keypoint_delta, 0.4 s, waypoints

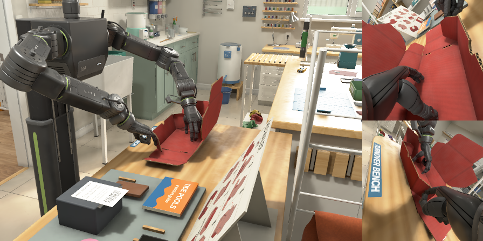R -126 500 1080, 6 100 3, 92 -7 38, 0, tips 28 65 79, 24 90 102, 4 34 54, -8 31 49, -19 31 46. L 45 521 1255, 1 100 -1, -33 1 94, 70, tips 12 2 105, 20 -80 105, 5 -80 105, -8 -34 55, -18 -33 50. Base. Camera 535, 1 34 94, 100 -2 0

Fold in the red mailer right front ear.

R547490522490499490482501502t500500500i500503499m500500500r500500500l500500500 L502516501493499509499502497t501500499m501487501r500500499l500500500 B500500501
